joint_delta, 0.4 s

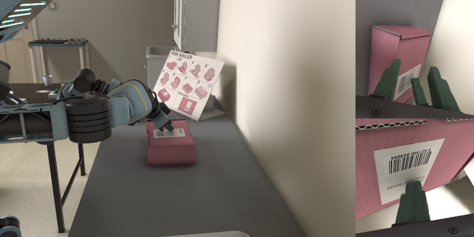R joints 130 30 -100 85 66 -46 71, 722 -100 95, 64 28 -71, -6 95 32, 0. L joints 75 2 -29 111 8 -87 -73, 637 45 141, 81 -28 -51, 47 -19 86, 40. Torso joints 281. Base. Camera 267 -1084 538, 42 84 -35, 90 -44 2

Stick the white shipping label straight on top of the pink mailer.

R491499499502484501514500 L500520522501525506485500 T502 B500500500
